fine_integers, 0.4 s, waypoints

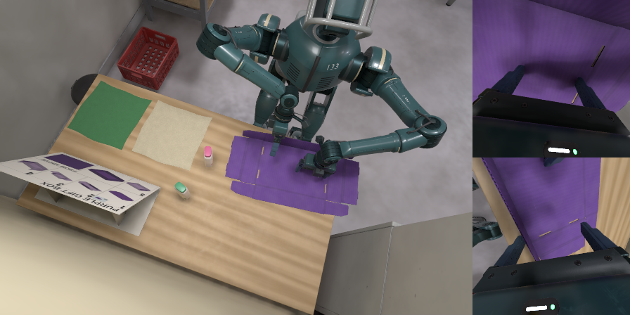R 400 -46 903, 41 5 -91, 90 10 42, 110. L 439 133 835, 3 0 -100, -12 99 0, 101. Base. Camera 867 -98 1883, -34 -6 -94, -32 94 5
39961,-4592,90307,18868,20967,4572,11000,43926,13349,83483,-1816,31096,9,10132,0,0,0

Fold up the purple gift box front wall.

40402,-4475,90225,18922,20914,4612,11000,43428,13463,81788,-1767,31295,-41,10148,-28,0,0
